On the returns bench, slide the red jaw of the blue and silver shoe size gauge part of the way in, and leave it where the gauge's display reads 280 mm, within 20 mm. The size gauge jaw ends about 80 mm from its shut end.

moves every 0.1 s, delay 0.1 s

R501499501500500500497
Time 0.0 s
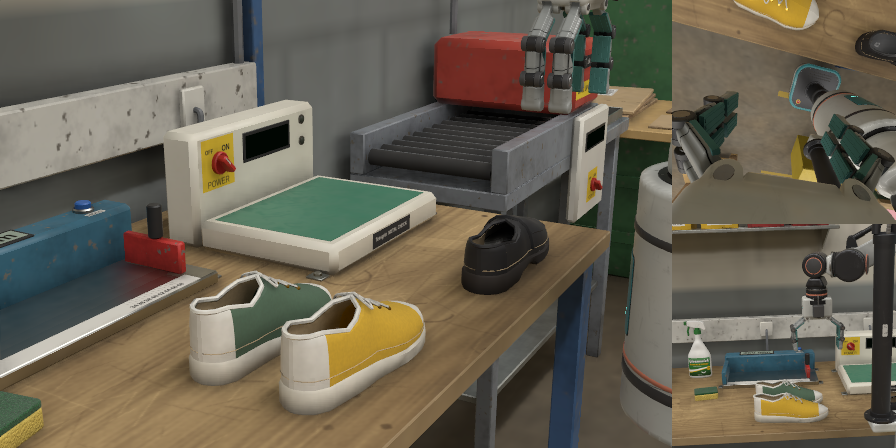C518 R557545494500600500551500586120e641436565

R500499508
R499499519500500501491
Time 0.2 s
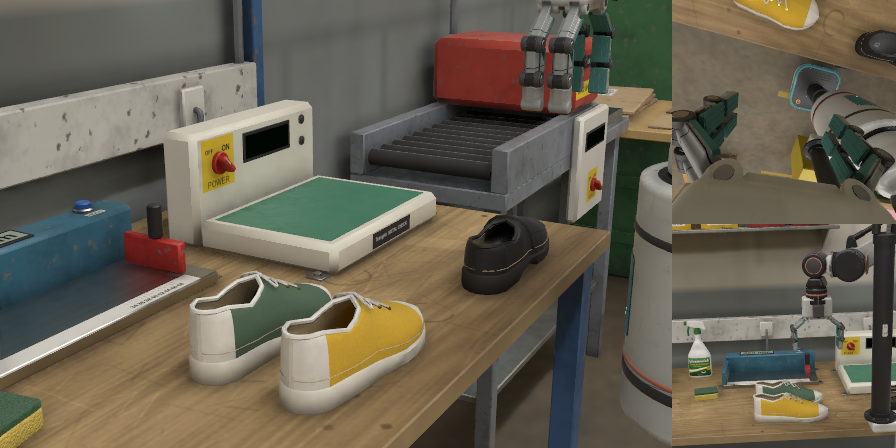C518 R556545495500600500551500586117e641436565

R496499534501500502500
R493499547501500502494
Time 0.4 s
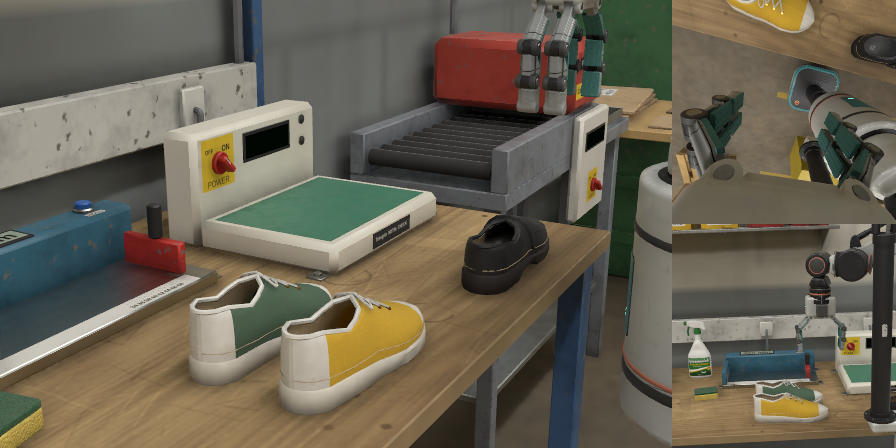C518 R555545502499600500551500586111e645436567

R489500553501500502500
R486501554502500502494
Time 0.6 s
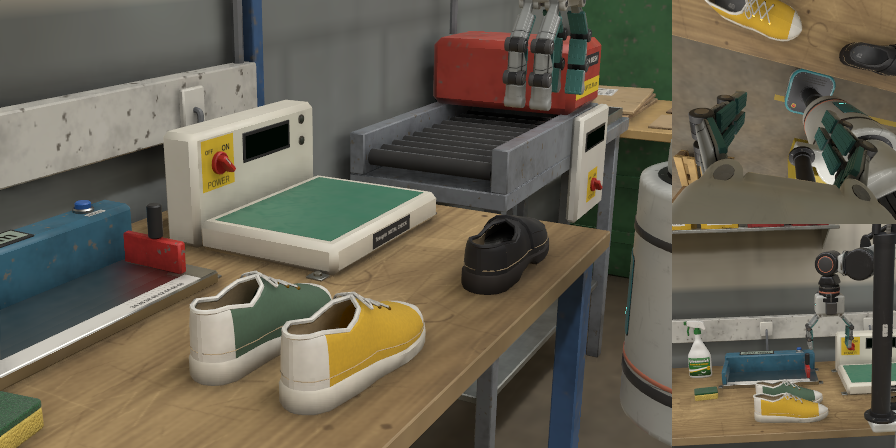C518 R553545514498600500551501586105e651438567

R483501553503500503500
R480501552503500503495
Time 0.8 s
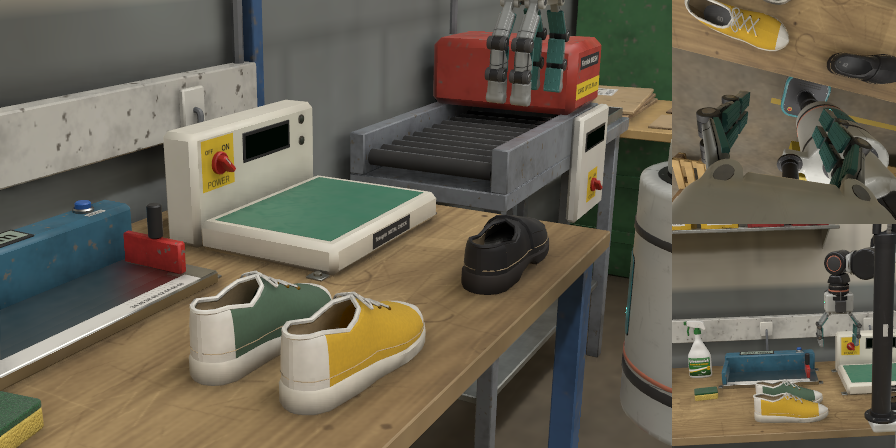C518 R549546525496600501551501586099e654438564

R477502551502500503500
R474503549502500503494
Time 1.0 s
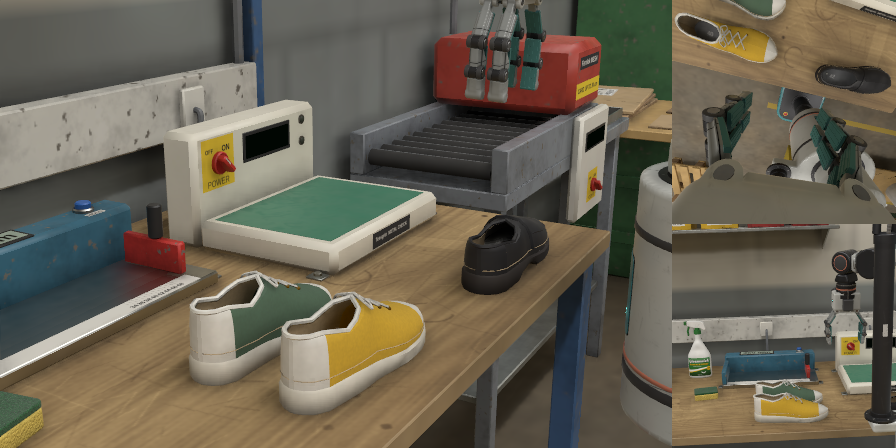C518 R544547536495600502551501586093e654438560

R470504547503500502500
R467505545503500502495
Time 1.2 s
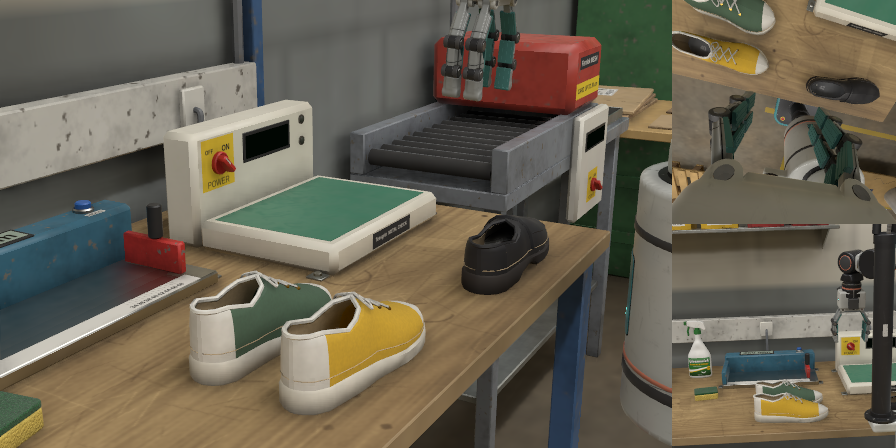C518 R537548546493600503551501586087e649436557

R463506542503500503500
R461506538503500503494
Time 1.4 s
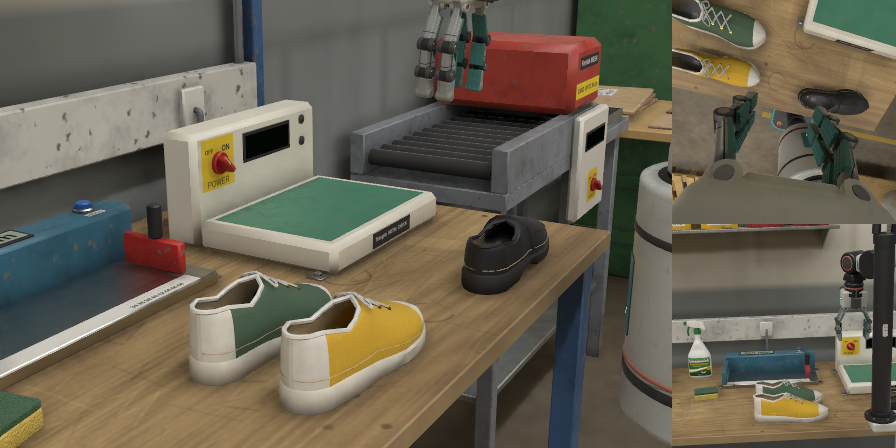C518 R529549555492600504551501586081e641435555

R458507534502500503500
R455508531502500503495
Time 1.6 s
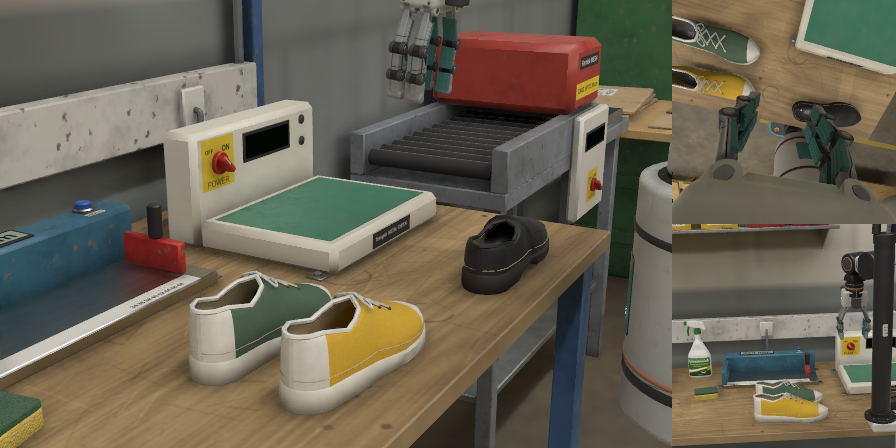C518 R520551563490599505551501586075e631434554

R453509527
R451510523502500503495
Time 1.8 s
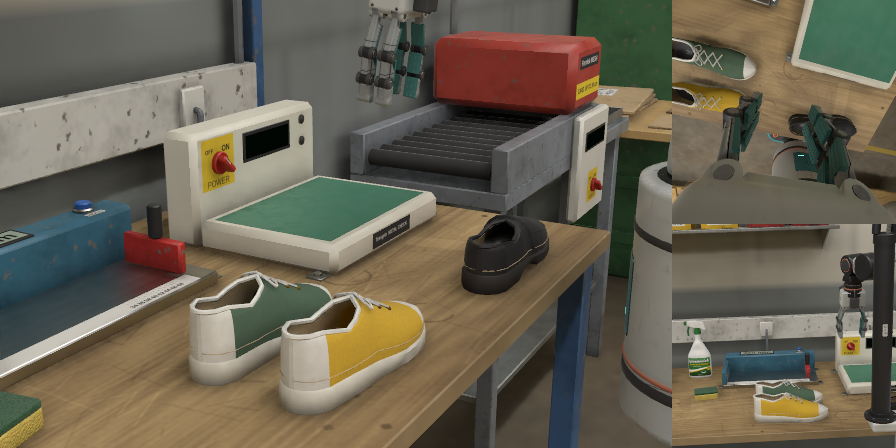C518 R509554569489599506551501586069e619435555

R449511519503500503500
R449512515502500503497
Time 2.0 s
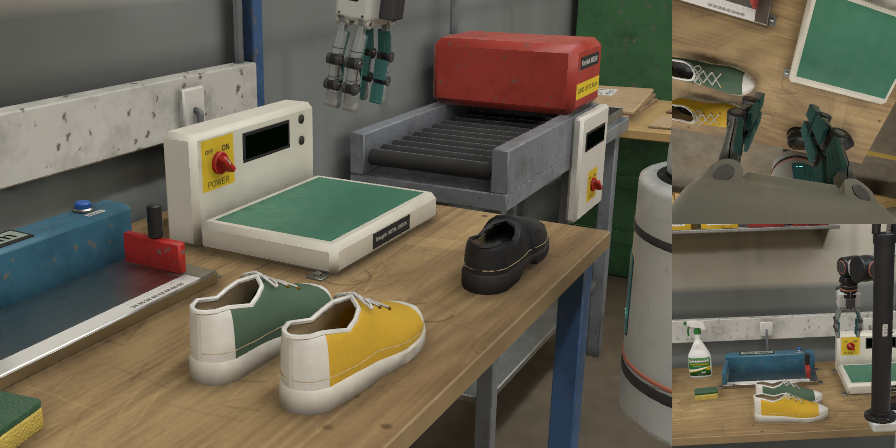C518 R498556573487599508551500586064e608436557

R449513511502500503500
R448513509502500503500
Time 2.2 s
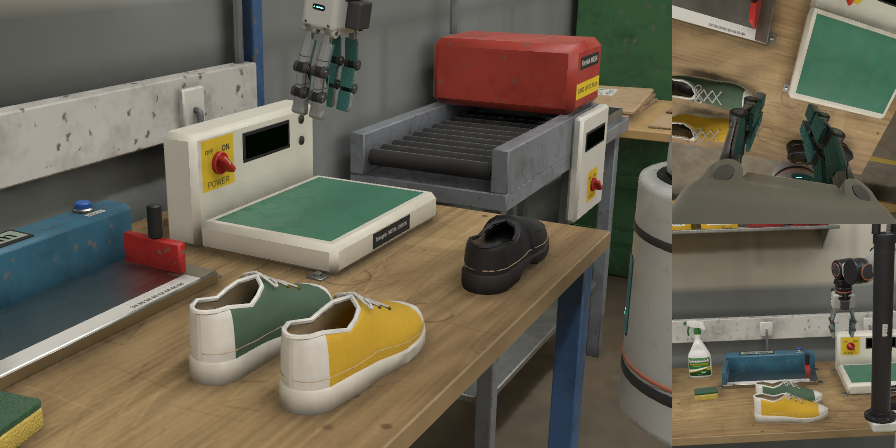C518 R486560575486599509551500586060e598439558

R448514506
R448515503501500503500
